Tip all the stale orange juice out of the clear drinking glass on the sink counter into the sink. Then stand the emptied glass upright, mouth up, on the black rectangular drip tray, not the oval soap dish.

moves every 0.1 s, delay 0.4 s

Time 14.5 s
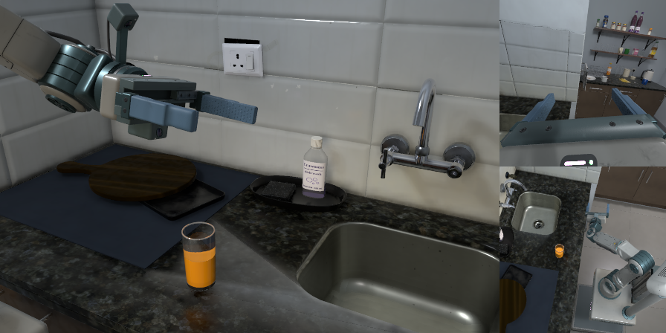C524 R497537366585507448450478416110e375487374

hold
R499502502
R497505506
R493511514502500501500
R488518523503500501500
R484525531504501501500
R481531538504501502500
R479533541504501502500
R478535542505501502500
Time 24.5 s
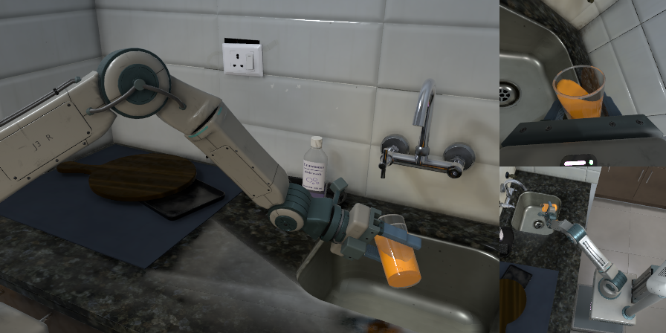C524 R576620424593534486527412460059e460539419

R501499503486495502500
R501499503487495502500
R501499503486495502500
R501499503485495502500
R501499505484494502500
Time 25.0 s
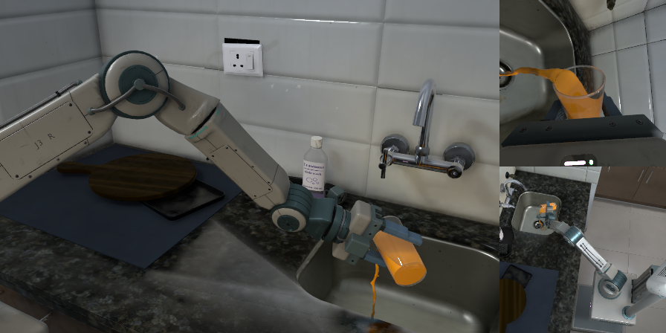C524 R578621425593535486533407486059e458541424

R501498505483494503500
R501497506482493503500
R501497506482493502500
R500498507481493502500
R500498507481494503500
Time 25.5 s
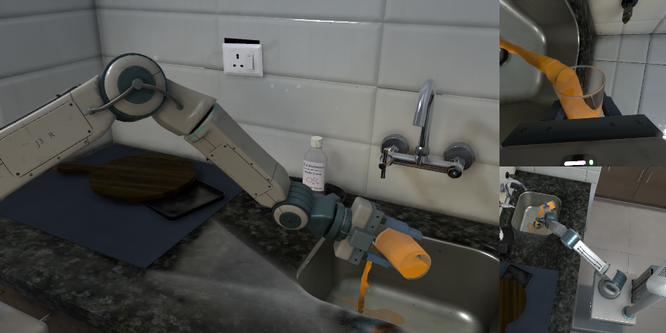C524 R578621427593535486537408514059e456544429

R500497507482494503500e493506512
R500497507482493502500
R500497506482493502500
R499498507484494502500
R499498506488496502500
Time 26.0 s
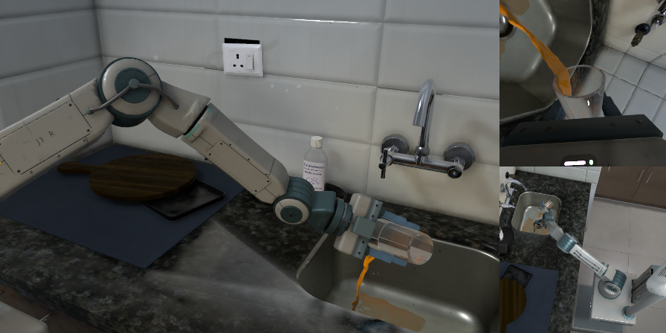C524 R579620431593535485537422551058e453548436

R499499503492497501500
hold
R500499500498500500500
hold
hold
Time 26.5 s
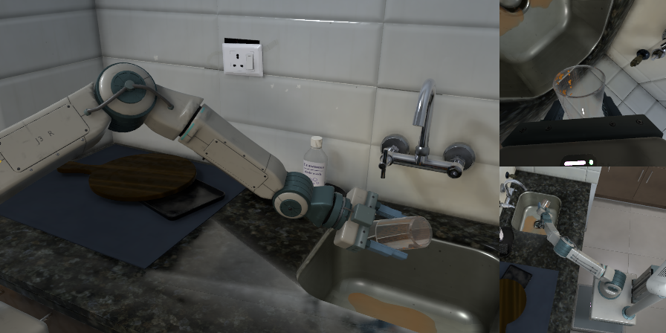C524 R579619434593534486534439571058e450551441

R499500499504501499500
R499499499508502499500
R498498501515504498500
R497496502521507497500
R494496504528510496500
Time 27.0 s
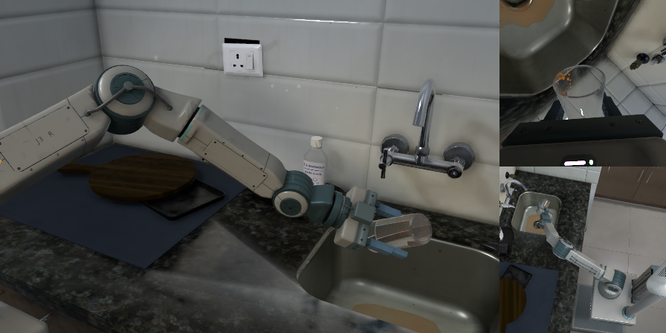C524 R579619434593534485534440572058e449551441

R492495505532512495500
R490494508533512495500
R487493508533512495500
R484493511534512495500
R482493512534512495500e497482490
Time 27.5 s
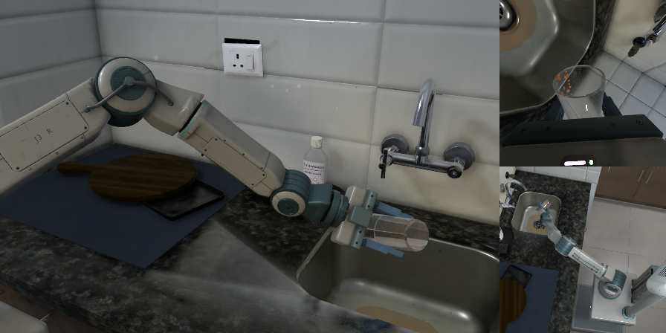C524 R577618435593534486537417542058e451545436

R480493514534511496500
R477494516534511496500
R472493519534510496500
R469493522534510496500
R465493525535509496500
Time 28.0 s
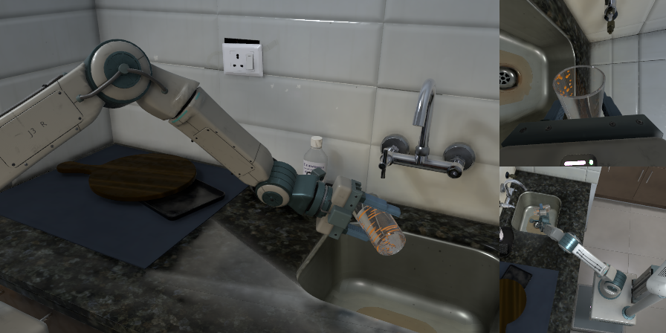C524 R569615440593534486531407479058e450536431

R461494528535508497500
R455495532534506498500
R451494535533504499500e485481496
R448495537530502500500e485483496
R448496537525499501500
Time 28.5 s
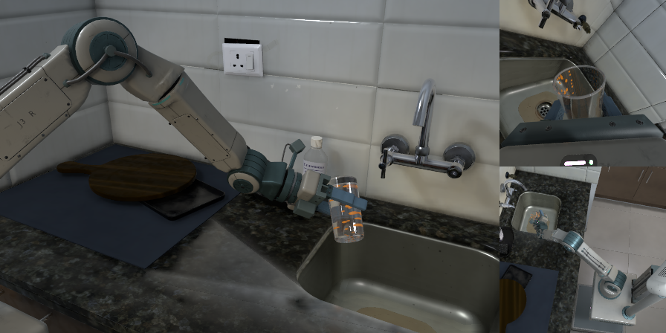C524 R554611451594534491516437424058e443527429

R448498538520497501500
R448498538517495502500
R448499538512494502500
R448499538508492501500
R448501538504491501500
